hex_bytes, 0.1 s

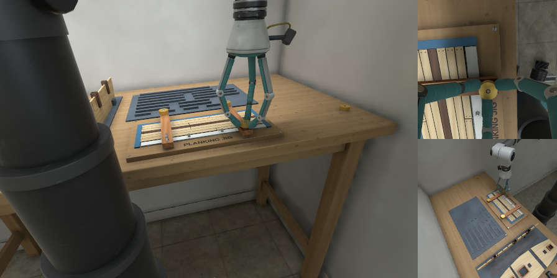R 72 205 443, 0 100 0, -37 0 -93, 19, tips 0 -16 199, 14 9 199, -14 8 199. Base. Camera 1070, -3 49 87, 100 6 0

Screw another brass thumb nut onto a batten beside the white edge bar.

7FA7F77FF803804AA6F8D800800800800800800800800800800800800
